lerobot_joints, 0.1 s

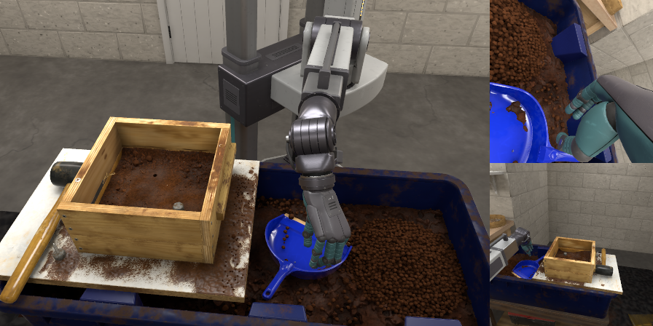R joints 54 97 84 16 -65 -58, 467 -495 112, -10 -28 -95, 99 -8 -8, 32, tips 15 24 122, 21 71 123, 4 71 123, -12 71 119, -27 73 108. Torso joints 494. Camera 745 -896 781, -57 46 -68, 63 78 -1
{"j1.pos": 53.6, "j2.pos": 96.8, "j3.pos": 83.6, "j4.pos": 16.2, "j5.pos": -64.9, "j6.pos": -57.7, "grip.pos": 34, "thumb_x.pos": 14.9, "thumb_y.pos": 24.2, "thumb_z.pos": 121.8, "index_x.pos": 20.8, "index_y.pos": 70.6, "index_z.pos": 123.2, "middle_x.pos": 4.1, "middle_y.pos": 70.9, "middle_z.pos": 122.8, "ring_x.pos": -12.2, "ring_y.pos": 71.2, "ring_z.pos": 119.2, "little_x.pos": -27.5, "little_y.pos": 73.4, "little_z.pos": 107.8, "t1.pos": 494.0}

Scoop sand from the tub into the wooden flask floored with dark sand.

{"j1.pos": 55.4, "j2.pos": 96.3, "j3.pos": 72.5, "j4.pos": 19.1, "j5.pos": -61.0, "j6.pos": -68.3, "grip.pos": 34, "thumb_x.pos": 14.9, "thumb_y.pos": 23.9, "thumb_z.pos": 121.8, "index_x.pos": 20.7, "index_y.pos": 70.7, "index_z.pos": 123.2, "middle_x.pos": 4.1, "middle_y.pos": 70.6, "middle_z.pos": 122.7, "ring_x.pos": -12.2, "ring_y.pos": 70.9, "ring_z.pos": 119.5, "little_x.pos": -27.3, "little_y.pos": 73.4, "little_z.pos": 107.8, "t1.pos": 494.0}
